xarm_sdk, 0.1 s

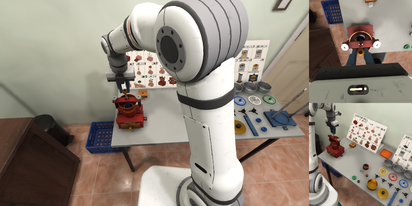R 451 335 257, 0 0 -100, 14 -99 0, 23. Base. Camera 0 157 731, 63 5 -78, 8 -100 0
arm.set_servo_cartesian([451.0, 335.5, 257.2, -180.0, 0.0, 8.1])
arm.set_gripper_position(176)
base.move(0.0, 0.0, 0.0)

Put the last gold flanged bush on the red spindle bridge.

arm.set_servo_cartesian([451.2, 335.6, 240.1, -179.9, -0.1, 8.1])
arm.set_gripper_position(98)
base.move(-0.1, 0.0, 0.0)
